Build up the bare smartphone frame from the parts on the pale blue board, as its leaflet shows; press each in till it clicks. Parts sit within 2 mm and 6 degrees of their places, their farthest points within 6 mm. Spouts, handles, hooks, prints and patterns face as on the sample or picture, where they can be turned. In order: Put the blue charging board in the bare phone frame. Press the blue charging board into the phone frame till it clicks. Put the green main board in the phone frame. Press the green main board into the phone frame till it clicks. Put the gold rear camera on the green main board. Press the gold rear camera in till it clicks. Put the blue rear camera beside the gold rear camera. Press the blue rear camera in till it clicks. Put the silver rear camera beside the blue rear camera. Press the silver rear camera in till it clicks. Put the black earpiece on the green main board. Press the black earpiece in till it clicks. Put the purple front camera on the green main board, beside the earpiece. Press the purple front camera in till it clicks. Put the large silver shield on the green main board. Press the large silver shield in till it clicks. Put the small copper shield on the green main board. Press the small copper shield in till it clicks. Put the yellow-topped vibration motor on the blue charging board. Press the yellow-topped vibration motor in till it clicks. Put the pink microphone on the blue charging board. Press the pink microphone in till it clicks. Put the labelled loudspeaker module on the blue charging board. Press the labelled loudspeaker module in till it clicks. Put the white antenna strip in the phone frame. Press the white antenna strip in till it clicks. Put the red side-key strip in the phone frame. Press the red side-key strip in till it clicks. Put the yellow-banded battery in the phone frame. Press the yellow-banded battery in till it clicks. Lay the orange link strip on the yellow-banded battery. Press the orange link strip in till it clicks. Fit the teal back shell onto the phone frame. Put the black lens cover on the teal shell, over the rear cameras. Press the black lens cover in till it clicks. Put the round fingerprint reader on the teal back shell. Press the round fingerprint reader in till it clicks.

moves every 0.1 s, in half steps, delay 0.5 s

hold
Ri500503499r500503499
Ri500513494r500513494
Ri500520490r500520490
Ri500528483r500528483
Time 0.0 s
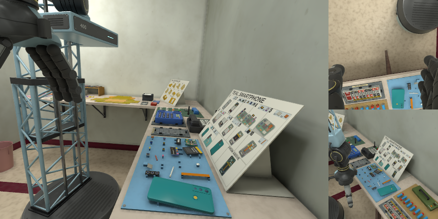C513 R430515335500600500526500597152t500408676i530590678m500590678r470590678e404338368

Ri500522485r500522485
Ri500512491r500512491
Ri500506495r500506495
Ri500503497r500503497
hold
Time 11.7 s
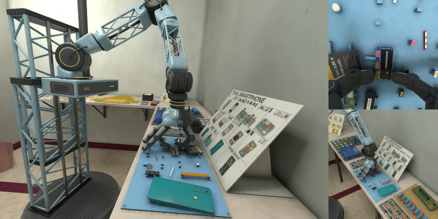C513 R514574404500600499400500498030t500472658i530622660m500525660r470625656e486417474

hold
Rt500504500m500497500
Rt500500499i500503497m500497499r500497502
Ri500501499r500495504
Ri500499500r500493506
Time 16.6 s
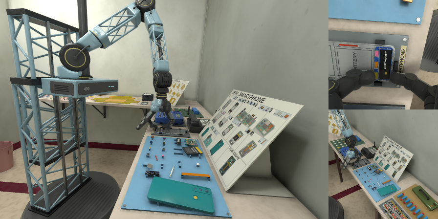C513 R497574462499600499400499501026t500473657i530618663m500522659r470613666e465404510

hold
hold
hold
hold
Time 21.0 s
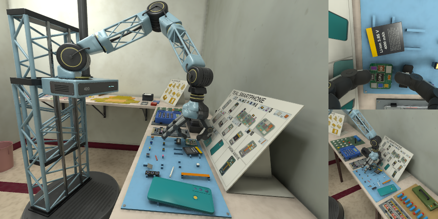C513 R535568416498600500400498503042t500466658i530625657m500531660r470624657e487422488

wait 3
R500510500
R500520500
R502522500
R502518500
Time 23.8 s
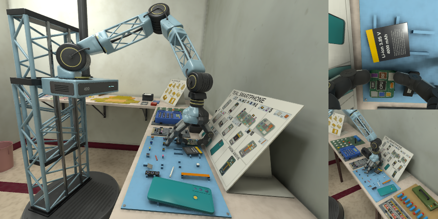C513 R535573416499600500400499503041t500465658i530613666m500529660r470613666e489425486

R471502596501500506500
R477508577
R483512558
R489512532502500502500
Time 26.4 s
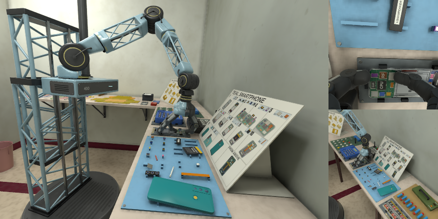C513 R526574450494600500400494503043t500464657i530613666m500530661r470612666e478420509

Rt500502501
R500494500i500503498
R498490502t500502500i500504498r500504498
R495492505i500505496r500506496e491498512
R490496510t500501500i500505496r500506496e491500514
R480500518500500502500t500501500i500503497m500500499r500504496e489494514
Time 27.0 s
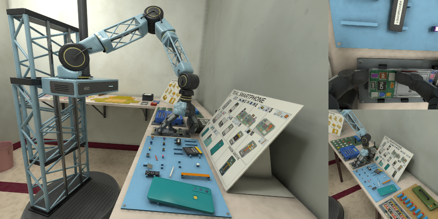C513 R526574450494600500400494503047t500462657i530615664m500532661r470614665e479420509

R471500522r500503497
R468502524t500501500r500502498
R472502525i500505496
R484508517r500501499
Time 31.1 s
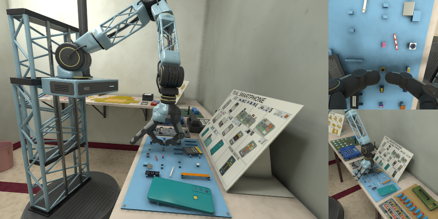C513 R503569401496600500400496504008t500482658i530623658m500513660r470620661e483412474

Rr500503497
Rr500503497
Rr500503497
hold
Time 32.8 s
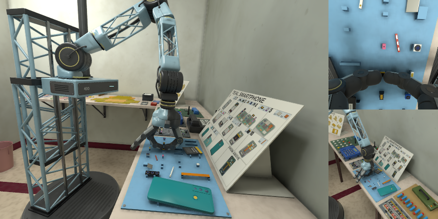C513 R503574401496600500400496504002t500485658i530621660m500510660r470618663e485415472

R513472542500470500500i500501499m500498499
R523482573500448502500i500499500
R530494597500430502500i500499501
R534500614500418500500
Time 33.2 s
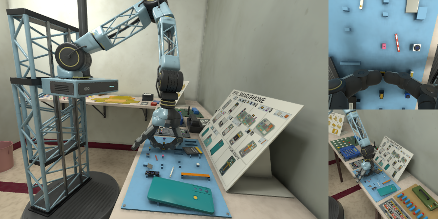C513 R503573401496600500400496503002t500486658i530617664m500511660r470615665e485415472

R539500623500412500500e469476548
R538500625500410500500e472482551
R538502625502412500500e474484543
R534500614502418500500
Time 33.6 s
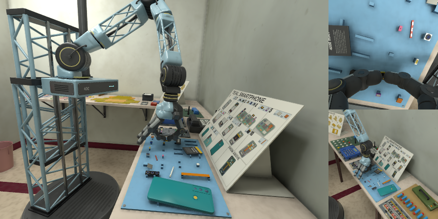C513 R506568413496600498404496474002t500486658i530615664m500511660r470615665e480409478

R532500599500428500500
R524506579500442498500
R518512559502458500500
R512514531502476500500
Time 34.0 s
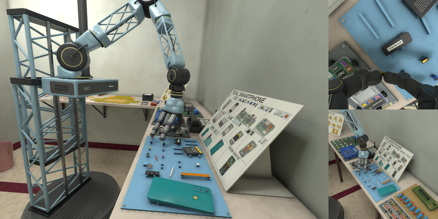C513 R515568439497600496441495419002t500486658i530616664m500511660r470615665e474404489

R505512513502490500500
R499506504
hold
hold
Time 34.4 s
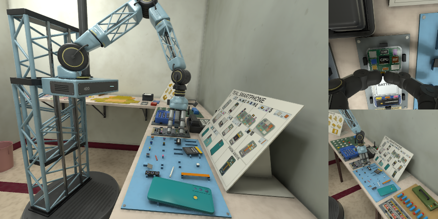C513 R521569460499600495489495401002t500486658i530616664m500511660r470615665e470402496

hold
R498508498
R497516497500502498500
R497514497
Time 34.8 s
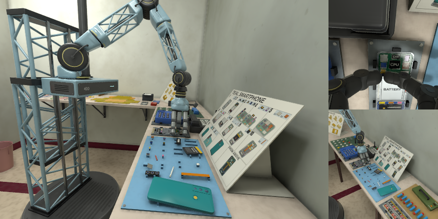C513 R523571463499600496497496400002t500486658i530616664m500511660r470615665e471404497

R498508498
R500504500
hold
hold
Rm500499499r500504497
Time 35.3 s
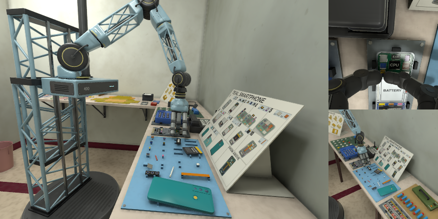C513 R522573462500600496496496400002t500486658i530616664m500511660r470615665e472404496

Rm500499500r500501499
Rt500499500m500501500r500500501
Rr500499501
Rt500498500m500502500
Rt500498500
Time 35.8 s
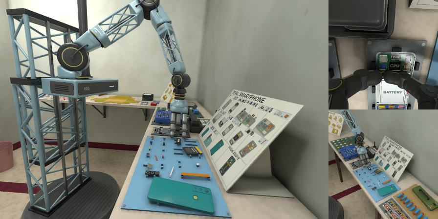C513 R522574462500600496495496400002t500486658i530616664m500511660r470615665e472405495

hold
Rt500498501
Rt500498501
R500492500
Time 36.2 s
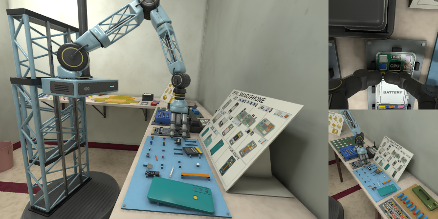C513 R522574462500600496495496400003t500486658i530616664m500511660r470613667e472405495

R500486498
R500488492496500501500t500501500i500503497m500501500r500504497
R501494488492500500500t500501500i500506495r500507494
R501498486490500500500i500507494
R498500481488500499500i500506495r500505495
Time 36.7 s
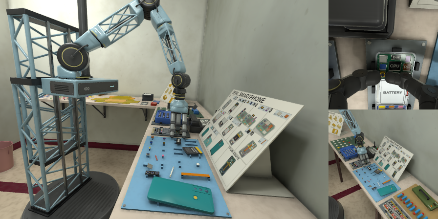C513 R522574462500600496495496400006t500484658i530616664m500513660r470614666e473405495

R499506487492500500500r500505496
R501512496i500502498
R502514498
R500516498r500505496
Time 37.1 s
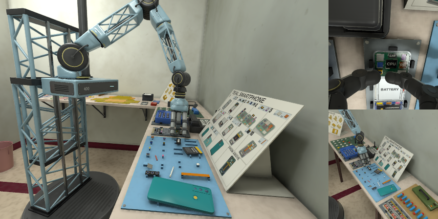C513 R522572461500600493495493400007t500483658i530618662m500513660r470617664e471404498

R500514498
Rt500498503
hold
Rt500497504
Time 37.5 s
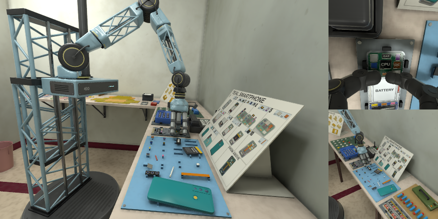C513 R522573458500599488495488401006t500484657i530624658m500514660r470620661e471406502

Rt500495505m500502500
R498500498
R497486495t500494506m500501500
R491470486
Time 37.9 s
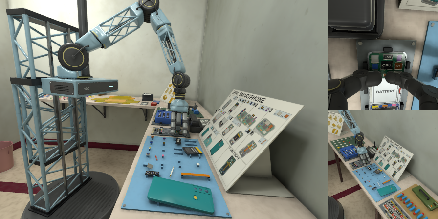C513 R522574458500599488496488401005t500486655i530624657m500514660r470624657e472407502

R479458473500500500500t500498501
R462466449502500500500t500501498
R446484429504498501500t500502497
R438496417506498501500
R437498415506500499500
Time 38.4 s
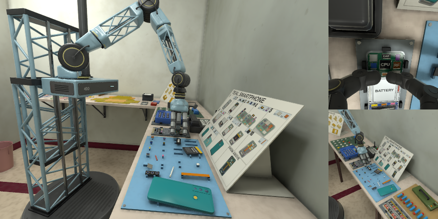C513 R522573458500599488495488401008t500484658i530624657m500515660r470624657e471406502

R438498417506500499500e496478415
R440498417e493482421
R443500422504498501500e490484414
R444500426504498501500
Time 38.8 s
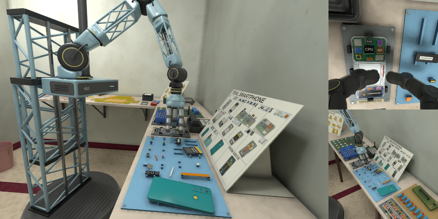C513 R516566450500599489496489401011t500481659i530624657m500515660r470624657e467398492

R454504439504500501500
R465510455
R480514471502500500500
R491514486
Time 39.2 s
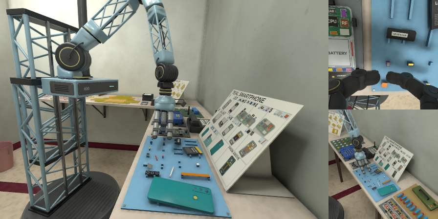C513 R500566430500600493497493400010t500482658i530624657m500515660r470624657e466393472

R497508497
hold
hold
hold
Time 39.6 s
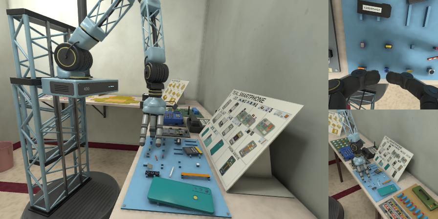C513 R491566418500600496497496400010t500482658i530624657m500515660r470624657e463391456

R500510500
R500520500
R500522498500502500500
R500518500
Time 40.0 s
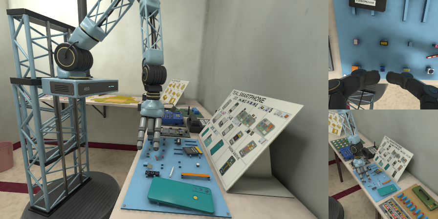C513 R489568415500600497498497400010t500482658i530624657m500515660r470624657e464392452

R500512500
R500508500
hold
hold
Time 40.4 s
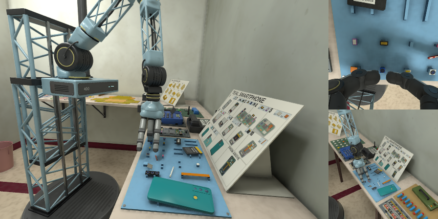C513 R489571415500600497497497400010t500482658i530624657m500515660r470624657e465393451

hold
Rt500503500m500496500
Rt500505500m500495500
Rm500495500
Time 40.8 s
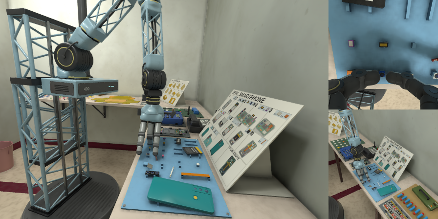C513 R489573415500600497497497400010t500482658i530624657m500515660r470624657e467395449

Rt500504500m500495500
Rt500500499i500499501m500498498r500499501
Ri500496504r500497503
Ri500495504m500498498r500496503
Ri500494505
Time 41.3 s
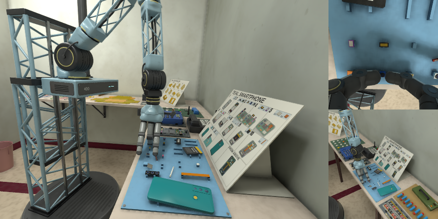C513 R489574415500600497497497400007t500483658i530624657m500514660r470624657e467395448

hold
Rt500501499i500497503r500502499
hold
R500494500
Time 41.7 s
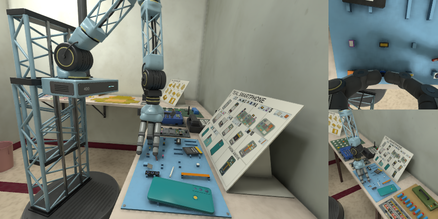C513 R489574415500600497497497400004t500485659i530624657m500512661r470624657e467395449

R500486500i500502498r500501499
R507478508r500498501
R516470522
R530472541i500498501r500497502
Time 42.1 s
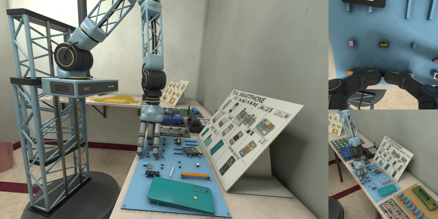C513 R489574415500600497497497400004t500484658i530618663m500511660r470616664e467395448

R548486564
R564498582
R572502593
R575500598
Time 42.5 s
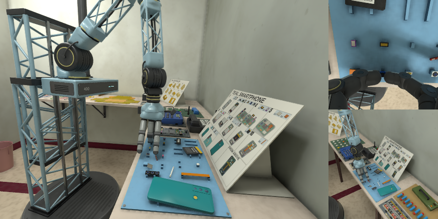C513 R489571416500600497497497400004t500484658i530618663m500511660r470618662e466393451

R575500598
R572500593
R563502585
R554504571
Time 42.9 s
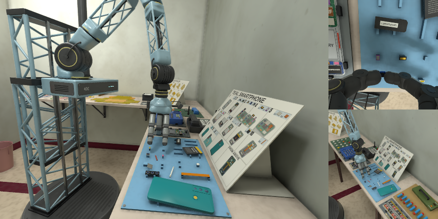C513 R499567428500600497496497400004t500484658i530616664m500511660r470616664e466393467

R541510554
R527514535
R513514517
R505508507
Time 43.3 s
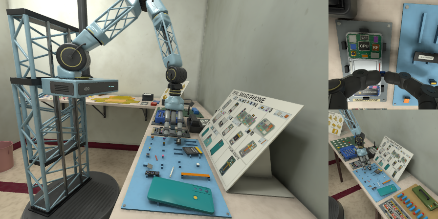C513 R514567447500600496496496400004t500484658i530616664m500511660r470616664e469398487

hold
hold
R500500498
Re501504506
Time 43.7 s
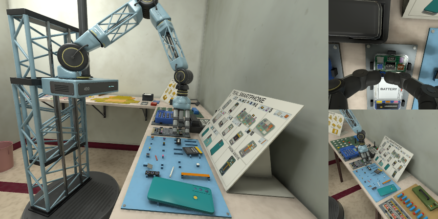C513 R525569461500600496497496400004t500484658i530616664m500511660r470616664e471403496

hold
hold
hold
R498508498500502500500
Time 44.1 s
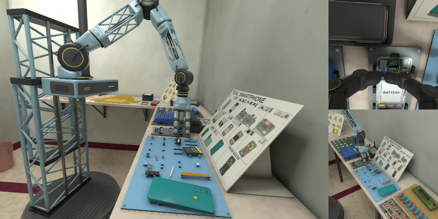C513 R526571462500600496497496400004t500484658i530616664m500511660r470616664e471404496

R500516500
R500514500
R500508498
hold
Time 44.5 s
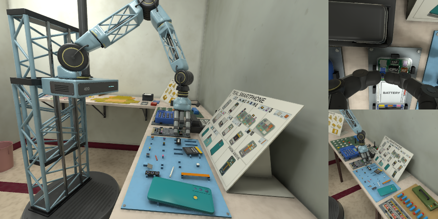C513 R526571462500600497497497400004t500484658i530616664m500511660r470616664e471405497

R500502500
hold
hold
R500500500m500499500
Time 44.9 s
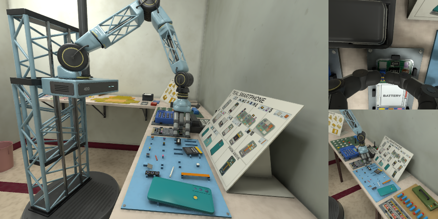C513 R526573462500600496496496400004t500484658i530616664m500511660r470616664e473406497

hold
Rt500499500m500501500
hold
Rt500498500m500502500
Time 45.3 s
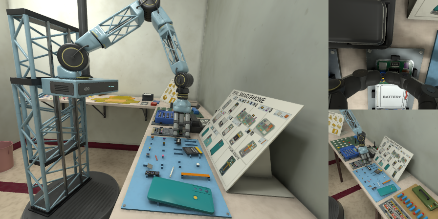C513 R526574462500600497496497400004t500484657i530616664m500512660r470616664e473406497

hold
Rt500498500
hold
hold
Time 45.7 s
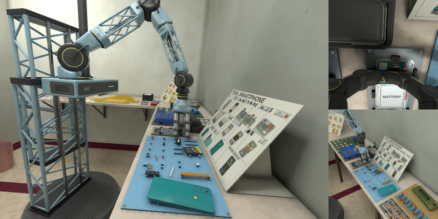C513 R526574462500600497496497400004t500484657i530616664m500512660r470616664e473406497

R500494500
R500490498
R499492494496500499500i500503498m500501500r500503498
R499496487492500500500t500501501i500506496r500506495
R498498483489500502500i500507495r500507495
R500498480487500501500i500505496r500506495
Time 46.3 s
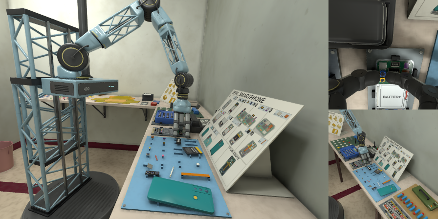C513 R526573462500600497496497400008t500482657i530616664m500514660r470616664e473406497

R501504486
R499512496496500499500
R498516498i500501499
R498516500
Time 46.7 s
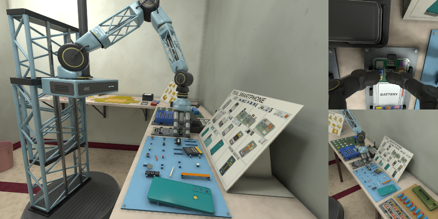C513 R526572461500600494496494400009t500482657i530619662m500514660r470618662e472406499

Rt500498502
Rt500497503i500502498
Rt500496504
Rt500495505
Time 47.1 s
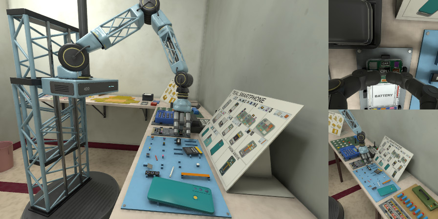C513 R526573458500599488496488401008t500484657i530624658m500515660r470624657e472408503

R500508500t500494505m500502500
R500496500t500493506
R497482495498502502500t500492506
R488466481500512500500
R478458458502526500500t500499500
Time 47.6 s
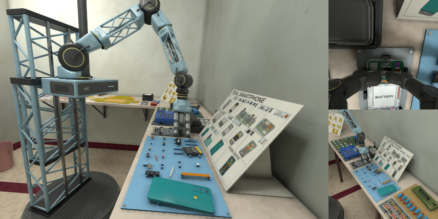C513 R526574458500599488496488401006t500485655i530623659m500515660r470624657e473409503

R463468426502544500500t500502498
R452486403504560501500t500503498
R444498392504568499500t500503498
R442500383505572497500
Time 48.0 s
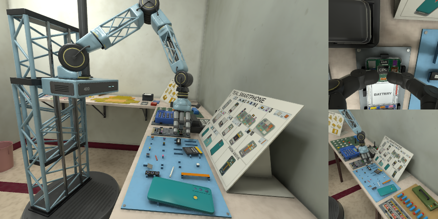C513 R525571457499599488494488401014t500479660i530623659m500516660r470624657e472408504

R439500384503572497500e524504438
R439500384502572498500e523508440
R439500384502572498500e523512433
R439500384503572497500e521512431
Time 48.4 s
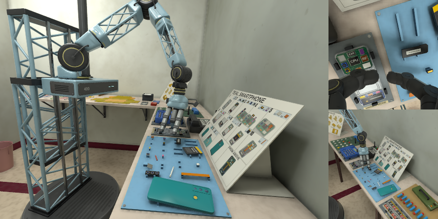C513 R516565440496600491458490410013t500480659i530623659m500516660r470624657e470403497

R443498393501566496500e518512434
R451500407498558498500
R462506428500544498500
R471512447500532498500
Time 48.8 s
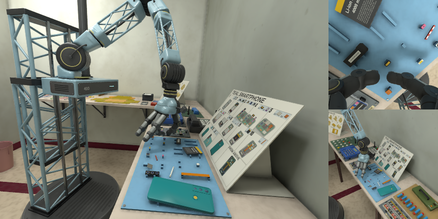C513 R504565418495600496420493440012t500481658i530623659m500516660r470624657e475404483

R483514468498520500500
R493512486498508500500
hold
R500502500500500500500
